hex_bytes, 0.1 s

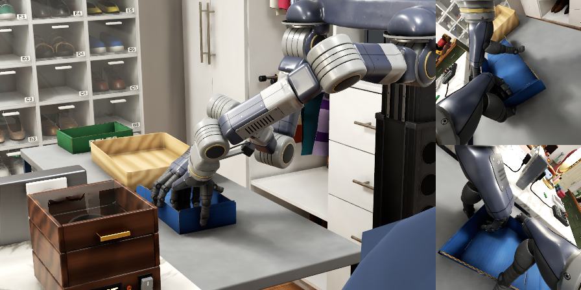R -79 571 1654, 3 100 1, -89 3 -45, 96, tips 13 -36 106, 21 127 108, 4 129 109, -13 126 109, -29 120 89. L -55 580 1564, 2 100 -3, 45 -4 -89, 25, tips 15 -29 124, 21 -67 125, 4 -69 125, -13 -66 122, -27 -68 109. Base. Camera 1466, -1 25 97, 100 2 0

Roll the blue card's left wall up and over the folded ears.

8008008008008008000008008008008008008008008008008008008008008008007FC80E8088207F97FDF058007E67F98008137FF8008107FA80081680080181B800800800800
